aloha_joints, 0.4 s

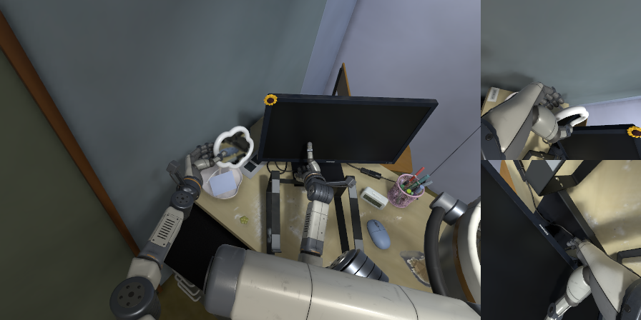R joints 8 0 55 100 9 -48 149, 399 -561 164, 81 -57 9, -4 -22 -98, 96, tips 15 -36 106, 21 130 107, 4 130 108, -13 131 104, -31 125 83. L joints 73 -7 -97 50 159 1 30, 550 -271 281, -5 -100 -1, -92 4 40, 47, tips 15 -15 124, 21 -76 125, 4 -78 125, -12 -78 122, -27 -80 110. Torso joints 611. Camera 117 101 1038, 39 -43 -81, -68 -73 6
[1.267, -0.119, -1.690, 0.871, 2.772, 0.016, 0.519, 0.49, 0.015, -0.015, 0.124, 0.021, -0.076, 0.125, 0.004, -0.078, 0.125, -0.012, -0.078, 0.122, -0.027, -0.080, 0.110, 0.142, 0.004, 0.959, 1.754, 0.154, -0.834, 2.604, 1.00, 0.015, -0.036, 0.106, 0.021, 0.130, 0.107, 0.004, 0.130, 0.108, -0.013, 0.131, 0.104, -0.031, 0.125, 0.083, 0.611]

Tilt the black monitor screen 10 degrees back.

[1.329, 0.113, -1.749, 1.170, 2.488, 0.103, 0.821, 0.48, 0.015, -0.015, 0.124, 0.021, -0.077, 0.125, 0.004, -0.078, 0.125, -0.012, -0.078, 0.122, -0.027, -0.081, 0.110, 0.107, 0.061, 0.906, 1.493, 0.315, -0.427, 2.522, 1.00, 0.015, -0.036, 0.106, 0.021, 0.130, 0.107, 0.004, 0.131, 0.108, -0.013, 0.131, 0.105, -0.031, 0.125, 0.083, 0.611]
